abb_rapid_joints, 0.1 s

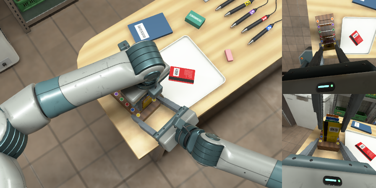R joints 60 17 -85 97 -153 38 -139, 661 166 25, 49 69 -53, 82 -58 0, 88. L joints 83 33 -82 92 83 -92 113, 662 169 110, 3 -2 -100, 81 -58 4, 53. Torso joints 738. Camera 369 138 936, 35 5 -94, 17 -99 0
T_ROB_R: MoveAbsJ [60.0,17.5,-85.1,96.8,-153.0,37.9,-139.1], vmax, fine, tool0;
T_ROB_R: g_MoveTo 87.8;
T_ROB_L: MoveAbsJ [82.5,32.8,-81.5,92.1,82.7,-92.5,112.9], vmax, fine, tool0;
T_ROB_L: g_MoveTo 53.1;
Set_torso [737.5];

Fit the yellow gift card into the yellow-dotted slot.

T_ROB_R: MoveAbsJ [60.1,17.4,-85.1,96.8,-152.9,38.0,-139.1], vmax, fine, tool0;
T_ROB_R: g_MoveTo 81.9;
T_ROB_L: MoveAbsJ [82.5,32.9,-81.5,92.1,82.6,-92.4,112.8], vmax, fine, tool0;
T_ROB_L: g_MoveTo 47.3;
